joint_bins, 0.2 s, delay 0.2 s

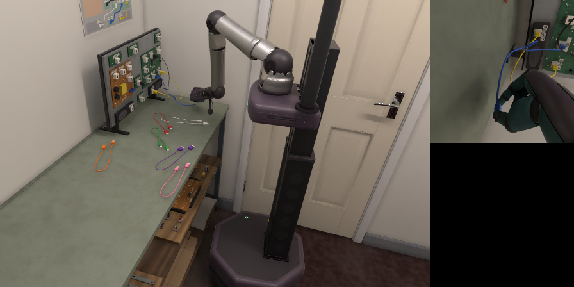R joints 35 75 -10 102 -2 -58 -54, 451 -398 892, 8 -79 -61, 100 9 3, 1, tips 14 36 124, 16 59 125, 7 44 66, -10 41 59, -22 41 53. Torso joints 865. Base. Camera 144 1252 1667, 9 -84 -53, -99 -15 7

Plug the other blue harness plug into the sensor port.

104 119 124 142 148 133 103 1 128 128 128 128 128 128 128 128 127 128 129 127 128 128 128 128 128 128 128
